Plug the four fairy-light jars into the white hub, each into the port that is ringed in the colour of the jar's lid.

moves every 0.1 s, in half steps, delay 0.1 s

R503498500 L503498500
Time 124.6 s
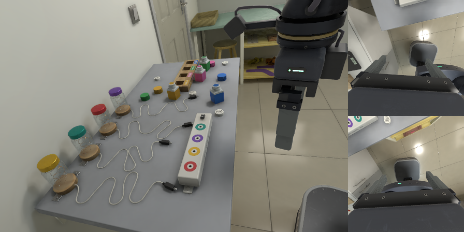C536 R576552397500600500553500585110e649485423 L539557318500600500553500585110e607484282

B501500503
B505498511
B509496522
B514495533
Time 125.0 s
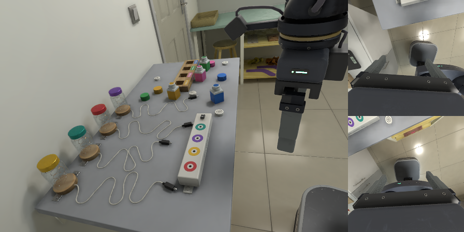C536 R573552396500600500551500586110e646485424 L539557315500600500550500586110e608484283

B518494544
B522493553
B525492560
B529491567
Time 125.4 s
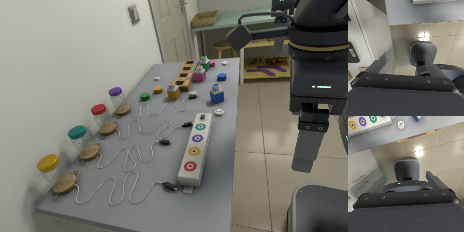C536 R560552390500600500537500593110e627485429 L538557305500600500536500593110e612484283

B530490572
B531490575
B532490577
B533490578
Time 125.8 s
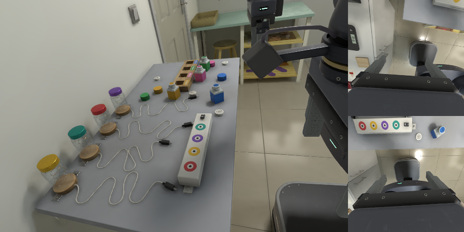C536 R540552376500600500511500599110e598485431 L541557289500600500511500599110e617484286

B532490575
B531490574
B529491569
B526492563
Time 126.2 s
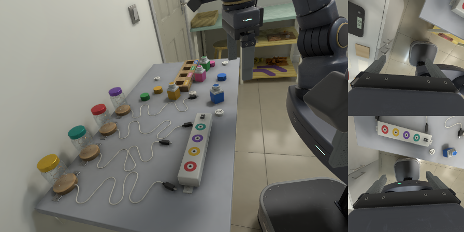C536 R527552362500600500492500600110e571485427 L545557277500600500492500600110e621484289

B523493555
B519493547
B515494536
B511496526
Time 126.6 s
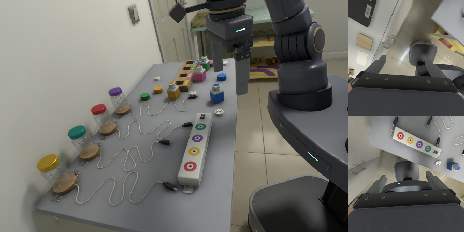C536 R520552351500600500478500597110e554485421 L551557269500600500478500597110e624484292

B506498515
hold
hold
hold
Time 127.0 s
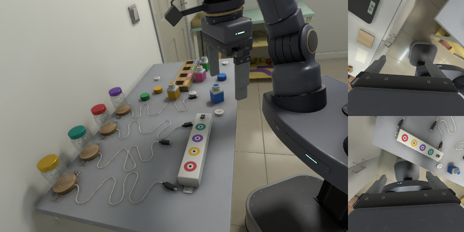C536 R520552349500600500475500597110e551485420 L552557267500600500475500597110e625484293

hold
R494508505499504496500
R486518512499506490500
R471532522500512484500
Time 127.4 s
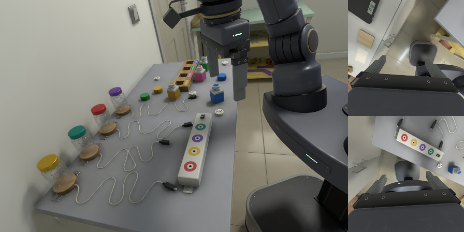C536 R518554349504600500477501597110e550486420 L552557267500600500475500597110e624484293

R458548530499516480500
R449556535499518477500
R444558539499518477460
R440560540498518476460
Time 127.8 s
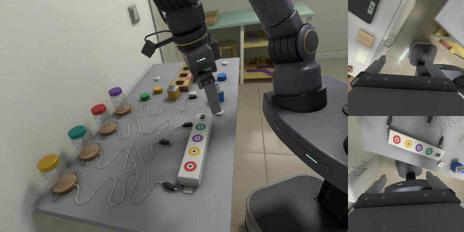C536 R507566356520598498491504600110e541491419 L552557267500600500475500597110e624484293

R438558541499518477460
R438556541499518477500
R438554541498518478500
R437556543499520477460
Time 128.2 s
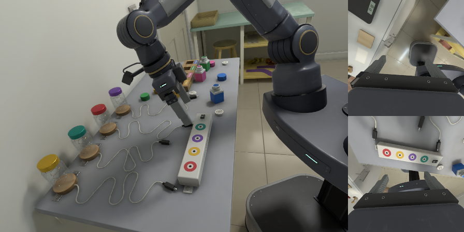C536 R492578365537593493506505600084e527501418 L552557267500600500475500597110e624484293

R437554540499518477460
R437554540499518477460
R440556540499518477470
R450552534499518477500
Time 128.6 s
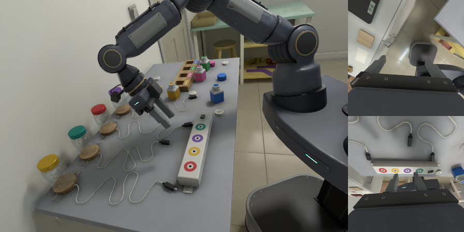C536 R478591374552584486520503598027e513517417 L552557267500600500475500597110e625484293

R464544525499518480500
R479534515500514484500
R491522508499508490500
R498510501499504496500
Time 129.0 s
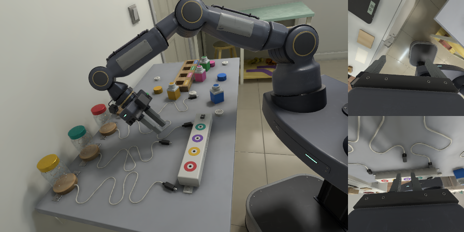C536 R472599377561577480531500595026e507530416 L552557267500600500475500597110e625484293

hold
hold
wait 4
R503496500
hold
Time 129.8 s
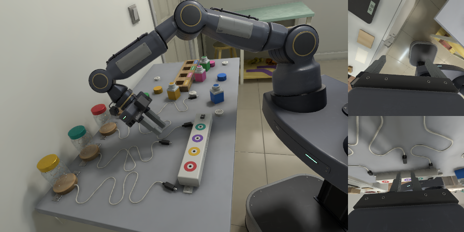C536 R472599377561577480531500595026e506530417 L552557267500600500475500597110e625484293

hold
hold
R501510502
R503524500
R503538500502502499500
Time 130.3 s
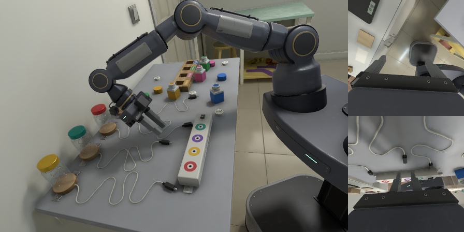C536 R472600377561577480531500595026e506531416 L552557267500600500475500597110e625484293

R503546500
R501542502500502500500
R501534502
R503522500
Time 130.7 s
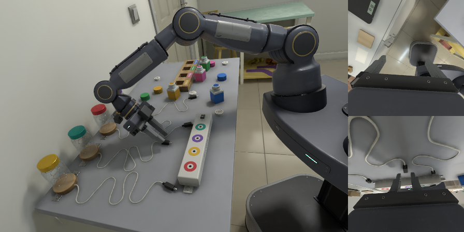C536 R472610377561576479533499595026e504536416 L552557267500600500475500597110e625484293

R503514500
hold
hold
R500498500500500500474
